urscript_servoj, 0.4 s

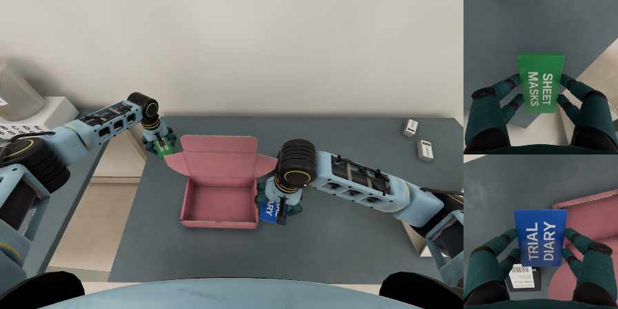R joints 40 44 -63 134 57 -105 1, 314 -126 947, 0 -1 -100, 24 97 -1, 69, tips 19 -42 131, 19 43 132, -19 43 131, -19 -42 132. L joints 67 35 -84 60 72 -71 -32, 590 286 865, 9 6 -99, -53 85 0, 53, tips 19 34 131, 19 -35 131, -19 -35 131, -19 34 131. Torso joints 774. Base. Head 0 55. Camera 126 0 1463, 57 0 -82, 0 -100 0
servoj([0.7063, 0.7741, -1.0974, 2.3315, 1.0034, -1.8248, 0.0111]) # right
rq_move(97) # right
set_thumb([0.019, -0.042, 0.131]) # right
set_index([0.019, 0.043, 0.132]) # right
set_middle([-0.019, 0.043, 0.131]) # right
set_ring([-0.019, -0.042, 0.132]) # right
servoj([1.1770, 0.6153, -1.4689, 1.0385, 1.2605, -1.2445, -0.5528]) # left
rq_move(135) # left
set_thumb([0.019, 0.034, 0.131]) # left
set_index([0.019, -0.035, 0.131]) # left
set_middle([-0.019, -0.035, 0.131]) # left
set_ring([-0.019, 0.034, 0.131]) # left
set_torso([0.774])
set_base([0.000, 0.000, 0.0000])
set_head([0.0013, 0.9604])

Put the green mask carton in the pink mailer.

servoj([0.8694, 0.3937, -1.3141, 1.9415, 0.9508, -1.7462, -0.1129]) # right
rq_move(130) # right
set_thumb([0.019, -0.037, 0.131]) # right
set_index([0.019, 0.034, 0.132]) # right
set_middle([-0.019, 0.034, 0.132]) # right
set_ring([-0.019, -0.032, 0.131]) # right
servoj([1.1762, 0.6170, -1.4690, 1.0415, 1.2600, -1.2435, -0.5513]) # left
rq_move(169) # left
set_thumb([0.019, 0.025, 0.130]) # left
set_index([0.019, -0.021, 0.129]) # left
set_middle([-0.019, -0.021, 0.129]) # left
set_ring([-0.019, 0.021, 0.129]) # left
set_torso([0.775])
set_base([0.000, 0.000, -0.0001])
set_head([0.0034, 0.9587])
